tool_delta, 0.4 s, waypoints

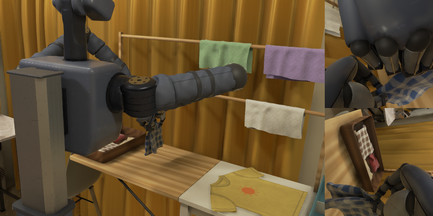R -38 487 1340, 28 77 58, -89 -1 45, 0, tips 15 40 123, 16 55 124, 7 45 63, -11 43 56, -22 41 51. L -2 488 1411, 15 94 31, -89 -1 45, 0, tips 15 -39 123, 16 -56 124, 7 -44 65, -10 -42 58, -21 -41 52. Base. Camera 680, 1 28 96, 100 -4 0

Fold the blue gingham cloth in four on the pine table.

R482540516501500499500t502510497i502490496m500500500r500500500l501500501 L477538509501500499500t501498499i500502499m500500500r501500498l500500499 B500500500
